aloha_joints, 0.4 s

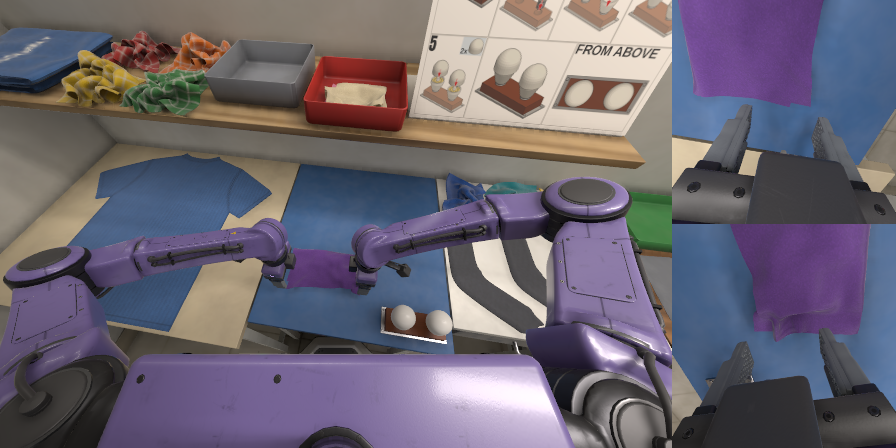R joints 93 33 61 124 -82 -78 32, 341 -80 53, 0 0 -100, 99 -13 0, 71. L joints 65 54 88 127 -85 -97 7, 357 154 52, -1 0 -100, -99 12 1, 65. Torso joints 752. Base. Head 0 57. Camera 120 0 694, 54 0 -84, 0 -100 0
[1.139, 0.945, 1.530, 2.208, -1.489, -1.700, 0.126, 0.69, 1.615, 0.580, 1.065, 2.156, -1.430, -1.366, 0.562, 0.75, 0.752, 0.000, 0.000, 0.000, 0.000, 1.001]

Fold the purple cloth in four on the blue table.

[1.143, 0.854, 1.541, 2.181, -1.464, -1.744, 0.376, 0.59, 1.672, 0.736, 1.074, 2.255, -1.410, -1.373, 0.501, 0.75, 0.753, 0.000, 0.000, 0.000, 0.002, 1.002]
